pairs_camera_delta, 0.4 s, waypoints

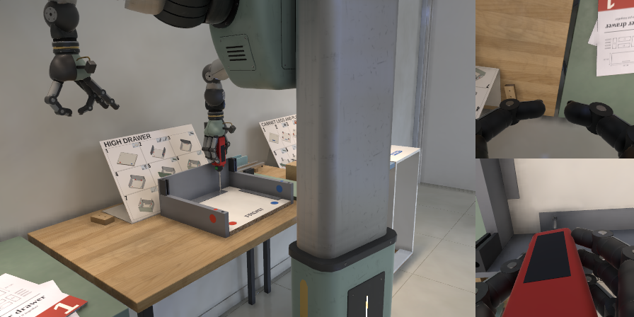R -76 -5 1530, 4 97 24, -64 21 -74, 36, tips 0 -27 144, 23 24 146, 0 27 146, -23 13 144. L -402 -107 994, 4 97 25, -62 22 -75, 16, tips 0 18 129, 23 -103 129, 0 -16 130, -23 -103 129. Base. Camera 521, -4 -97 -24

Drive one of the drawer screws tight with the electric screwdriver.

R: position x=+1 y=+1 z=-1 rotation rx=-0.1 ry=-1.6 rz=-0.5 grip=-15 thumb thumb_x=+0 thumb_y=+27 thumb_z=-11 index index_x=+0 index_y=-14 index_z=-4 middle middle_x=+0 middle_y=-20 middle_z=-6 ring ring_x=+0 ring_y=+0 ring_z=+0 | L: position x=+0 y=+0 z=+0 rotation rx=-0.1 ry=+0.0 rz=+0.1 grip=+1 thumb thumb_x=+0 thumb_y=+1 thumb_z=+0 index index_x=+0 index_y=+0 index_z=+0 middle middle_x=+0 middle_y=+0 middle_z=+0 ring ring_x=+0 ring_y=+0 ring_z=+0 | base forward=+0 left=+0 turn_left=+0.0
